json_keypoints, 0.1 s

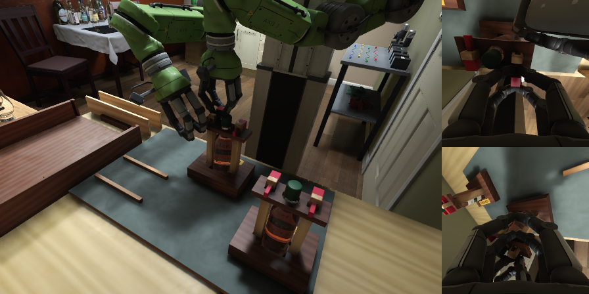R 474 -71 986, -2 57 -82, -34 -78 -53, 0, tips 18 -7 146, 18 6 146, -18 7 145, -18 -5 146. L 384 -53 1011, -7 2 -100, 3 -100 -3, 1, tips 18 10 146, 18 -7 146, -18 -4 145, -18 5 145. Base. Camera 853 196 1281, -72 -37 -59, -49 87 6
{"right": {"points": [475.8, -139.1, 1085.2, 477.3, -63.1, 991.7, 470.5, -78.6, 981.1], "thumb": [18.4, -6.6, 146.1], "index": [18.4, 6.3, 146.4], "middle": [-18.4, 7.5, 145.5], "ring": [-18.4, -5.3, 145.9]}, "left": {"points": [393.3, -56.1, 1130.6, 384.6, -63.6, 1010.7, 384.0, -42.7, 1011.3], "thumb": [17.9, 9.6, 146.0], "index": [18.4, -7.3, 146.1], "middle": [-18.4, -4.5, 145.3], "ring": [-18.4, 5.1, 145.2]}, "base": [0.0, 0.0, 0.000]}

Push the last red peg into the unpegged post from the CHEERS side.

{"right": {"points": [475.1, -139.1, 1084.2, 476.7, -63.1, 990.9, 469.7, -78.8, 980.1], "thumb": [18.4, -4.3, 145.0], "index": [18.4, 2.3, 144.7], "middle": [-18.4, 4.1, 144.1], "ring": [-18.4, -1.5, 144.3]}, "left": {"points": [394.0, -55.9, 1129.8, 385.7, -63.0, 1009.8, 385.1, -43.0, 1010.4], "thumb": [18.2, -14.8, 131.4], "index": [18.4, 27.0, 123.4], "middle": [-18.4, 27.1, 123.8], "ring": [-18.4, -26.1, 123.7]}, "base": [0.1, 0.0, 0.000]}
